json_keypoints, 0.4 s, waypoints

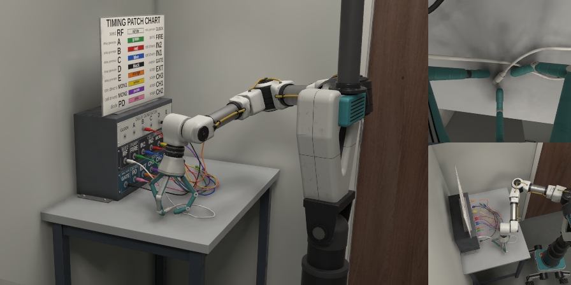R 522 -3 -16, 4 17 -99, -97 26 0, 42, tips 0 -27 168, 26 15 167, -23 13 168. Base. Camera -414 1269 656, 50 -83 -26, -85 -52 2
{"arm": {"points": [516.4, -22.8, 101.8, 551.7, -10.8, -16.5, 491.4, 5.2, -16.4], "thumb": [0.0, -26.7, 167.7], "index": [26.1, 14.7, 167.4], "middle": [-22.6, 13.1, 167.8]}, "base": [0.0, 0.0, 0.000]}

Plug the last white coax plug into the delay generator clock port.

{"arm": {"points": [516.2, -22.8, 101.5, 551.0, -10.6, -16.7, 492.0, 5.1, -16.7], "thumb": [0.0, -26.6, 167.6], "index": [23.5, 14.4, 168.6], "middle": [-22.6, 13.2, 167.8]}, "base": [0.0, 0.1, 0.000]}
